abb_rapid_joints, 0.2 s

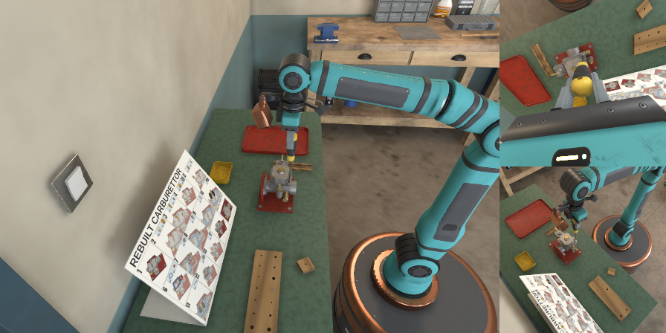R joints -12 -8 90 0 98 1, 556 103 287, 0 0 -100, -19 98 0, 31. Camera 338 846 871, 33 -67 -66, -91 -41 -4
MoveAbsJ [-11.9,-7.6,90.0,-0.2,97.5,0.8], vmax, fine, tool0;
g_MoveTo 30.9;

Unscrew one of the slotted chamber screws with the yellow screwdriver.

MoveAbsJ [-12.0,-7.7,90.1,-0.2,97.5,-32.8], vmax, fine, tool0;
g_MoveTo 21.6;
